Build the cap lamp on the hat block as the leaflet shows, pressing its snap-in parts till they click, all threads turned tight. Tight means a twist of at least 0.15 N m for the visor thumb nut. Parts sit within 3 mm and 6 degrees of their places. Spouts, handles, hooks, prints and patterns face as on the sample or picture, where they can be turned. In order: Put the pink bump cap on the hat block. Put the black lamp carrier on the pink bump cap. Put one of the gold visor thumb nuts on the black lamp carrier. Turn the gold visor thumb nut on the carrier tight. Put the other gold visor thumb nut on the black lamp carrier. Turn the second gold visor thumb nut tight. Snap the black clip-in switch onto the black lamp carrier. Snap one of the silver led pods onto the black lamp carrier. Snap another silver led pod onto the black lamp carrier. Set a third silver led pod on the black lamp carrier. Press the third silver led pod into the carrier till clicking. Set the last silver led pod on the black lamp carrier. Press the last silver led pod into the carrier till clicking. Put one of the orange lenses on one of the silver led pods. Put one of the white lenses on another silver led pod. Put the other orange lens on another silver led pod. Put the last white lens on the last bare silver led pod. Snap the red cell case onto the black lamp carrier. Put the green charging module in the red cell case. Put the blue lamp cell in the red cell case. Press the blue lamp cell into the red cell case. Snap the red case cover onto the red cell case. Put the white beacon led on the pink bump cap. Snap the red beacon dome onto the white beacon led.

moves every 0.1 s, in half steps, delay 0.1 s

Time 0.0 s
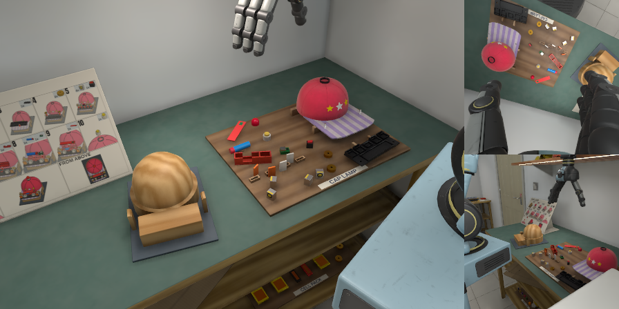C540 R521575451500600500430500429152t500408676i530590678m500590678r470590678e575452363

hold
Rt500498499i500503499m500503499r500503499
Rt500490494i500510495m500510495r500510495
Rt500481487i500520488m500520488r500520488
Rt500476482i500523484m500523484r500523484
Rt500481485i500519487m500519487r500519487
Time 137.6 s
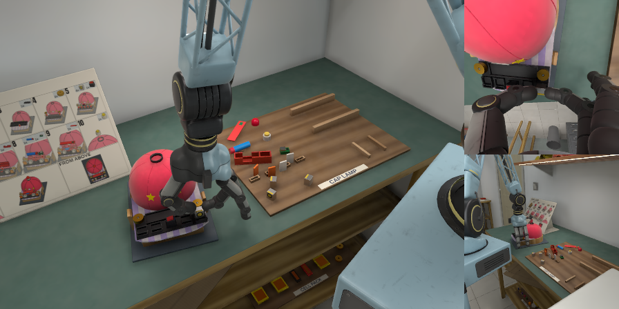C540 R476644381488599497595513527011t500480658i530595676m500515660r470595676e521469351

hold
Rt500514492m500478487
R500500500t500505497m500492496
R500496500t500499500m500500501
R500490500m500501500
R500476500t500499500
R503466500500496500500t500498500i500504498m500503500r500504498
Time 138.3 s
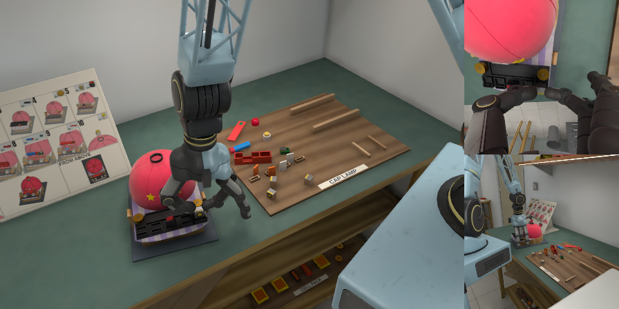C540 R475642381488599496595513527012t500480658i530595676m500515661r470595676e523468349

R514462506501486499500t500496500i500516491m500506500r500517491
R525466513501472499500t500497500i500520489r500520489
R534476520500452497500t500499500i500516490r500516490
R544488525502434496500i500512492r500512491
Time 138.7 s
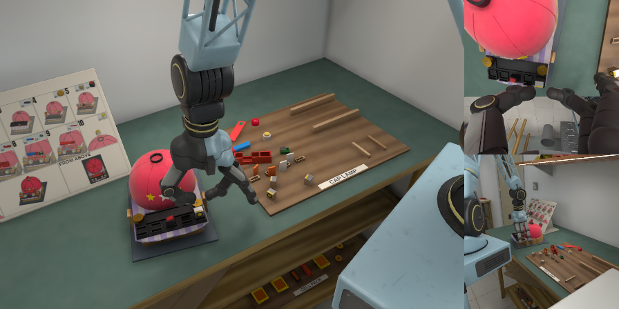C540 R479635383489599496591512540020t500477658i530612667m500520661r470612667e530464349

R549498528503418495500i500510493r500510492
R553502530503412495500i500508494
R553506530504408496500r500505497
R553510530504408496500
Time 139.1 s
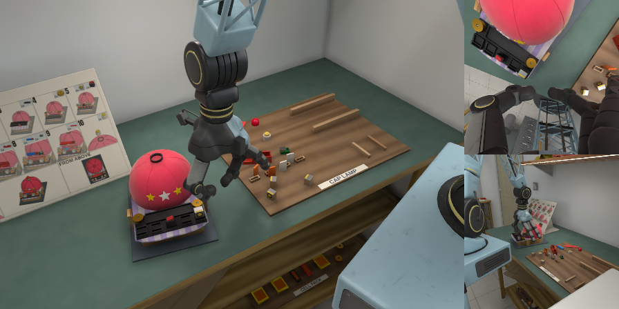C540 R489634389495600493555509583021t500477658i530624658m500521661r470623658e534463357

R555512529506408498500
R555514529504410499500
R555516529506410500500
R555518529506410500500
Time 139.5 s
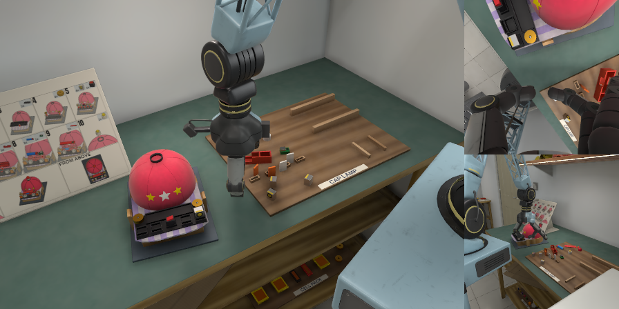C540 R500637395500600495493505600021t500477658i530624657m500521661r470624657e538463365

R552518526506412500500
R550520526506418500500
R545522524504432502500
R540526521503450503500
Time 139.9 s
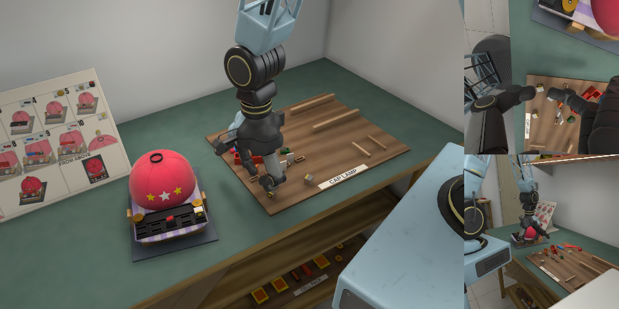C540 R510641400501600499437502578021t500477658i530624657m500521661r470624657e543464374

R527530516501472501500
R516530509
R505520503
hold
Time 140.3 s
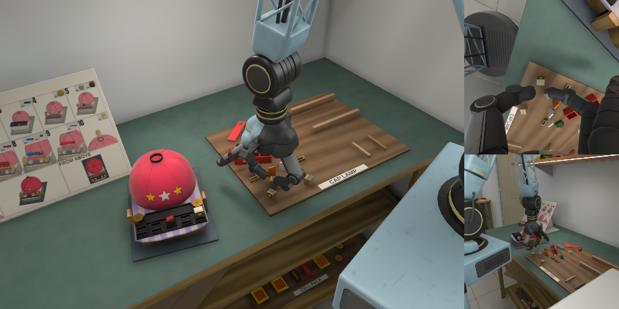C540 R515647403500600499424500565021t500477658i530624657m500521661r470624657e542466380

R501500499500500500500
hold
hold
R500516500
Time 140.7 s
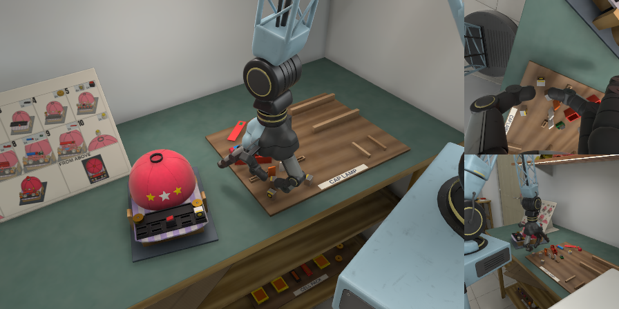C540 R515647403500600499424501565021t500477658i530624657m500521661r470624657e542467380

R500530500500498500500
R499536501
R501530501500498500500
R501520499
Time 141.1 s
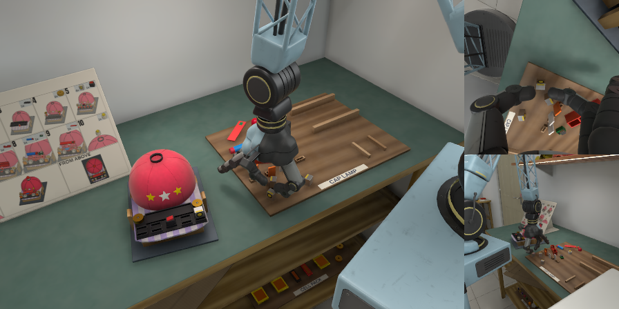C540 R515652403500600499424501564021t500477658i530624657m500521661r470624657e537471385

R501514499
R500506500
hold
hold
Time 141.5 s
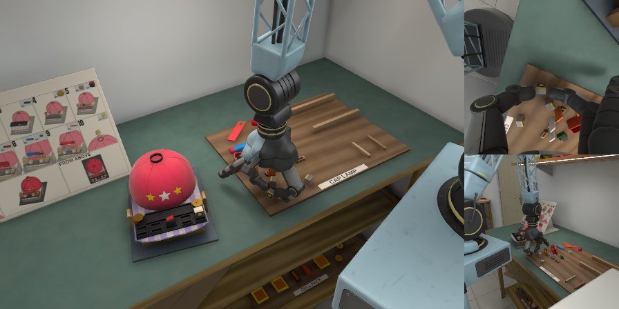C540 R515655403500600499423501564021t500477658i530624657m500521661r470624657e535472386

Rt500504500m500496500
Rt500505500m500494500
hold
Rt500504499m500494499
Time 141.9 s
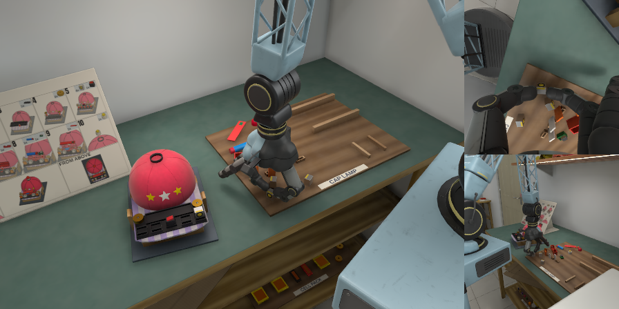C540 R515655403500600499423501564012t500481658i530624657m500517661r470624657e535472386

Rt500500499m500497498
Rt500501498i500498502m500494497r500496503
R500494500t500502498i500496503r500494505
R500480500t500504498i500495504m500494497r500493506
R498460494500498500500i500496504m500494497r500494505
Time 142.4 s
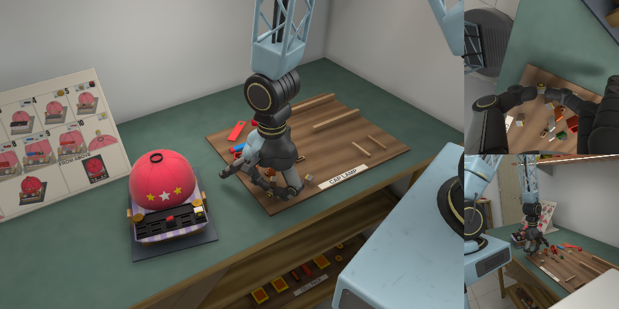C540 R515654403500600499423501564011t500480658i530621660m500515660r470620661e536472386

R495440486500492500500t500505498i500492506m500493497r500492506
R486432467500482500500t500506497i500494505m500492496r500493505
R474434443499466499500i500497502m500491496r500493504
R456446427500454497500t500507496m500490495r500494504
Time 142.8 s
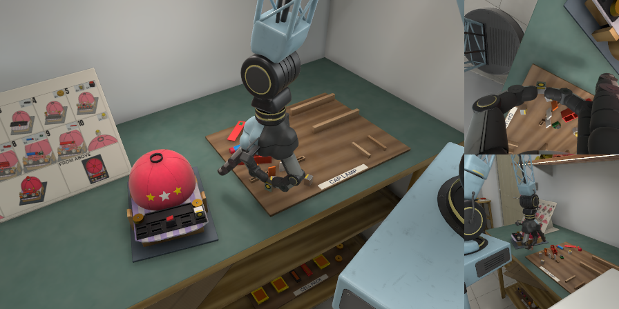C540 R513641397500600499416501554011t500481658i530612668m500515660r470610668e545462373

R439460420499448496500i500501499m500489495r500494504
R421476423497446497500t500508496m500488494r500495503
R405486435497448497500i500502499r500495503
R391492450499452499500t500509495i500502499m500487493r500496502
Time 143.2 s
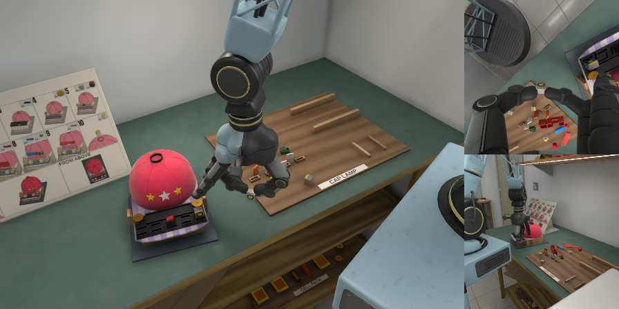C540 R498634381503600500402503520011t500481658i530609669m500515660r470604672e543460364

R382494461499456499500i500501499m500486493r500495502
R378496472499460499500t500510494i500499501m500485492r500495502
R375498480499462499500i500499501r500495502
R373500484499466501500
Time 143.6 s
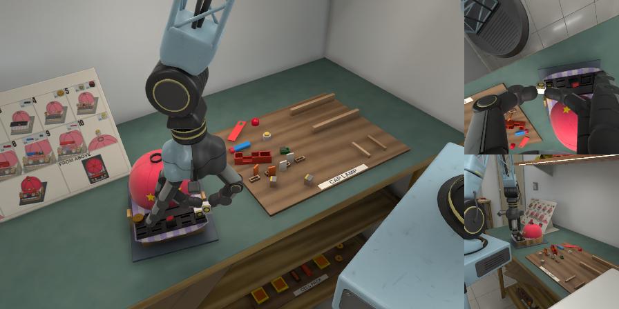C540 R474634374505600500401505490011t500481658i530609670m500515661r470598674e532466364

R376502490499470501500
R389506492499476501500
R404512494500486500500r500498501
R429518496501494501500
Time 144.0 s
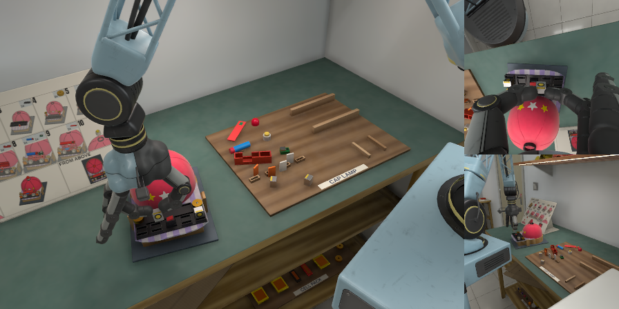C540 R451635372505600500404505473011t500481658i530607671m500515661r470596675e519474367

R456522499
R482520500
hold
R500504500
